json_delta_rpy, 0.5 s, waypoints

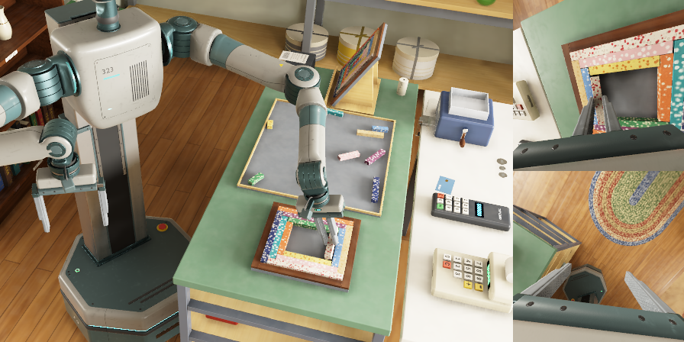R 491 -362 271, -1 0 -100, -47 -88 0, 128. L 781 272 49, 20 24 -95, -79 -53 -30, 18. Base. Camera 1557 -725 1341, -57 51 -64, 64 77 4

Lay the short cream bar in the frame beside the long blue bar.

{"left": {"position": {"x": 1.2, "y": -1.8, "z": -10.0}, "rotation": {"roll": -2.9, "pitch": -2.2, "yaw": 0.1}, "grip": 0.00}}
